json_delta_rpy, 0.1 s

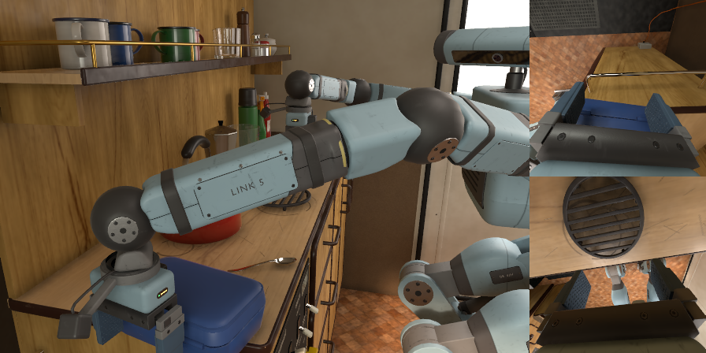R 593 69 947, 0 0 -100, 0 -100 0, 94. L 663 784 849, 1 0 -100, 98 -22 1, 94. Camera 381 1182 1212, 25 -92 -29, -96 -27 0

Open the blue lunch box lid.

{"left": {"position": {"x": -0.5, "y": -2.0, "z": -2.1}}}
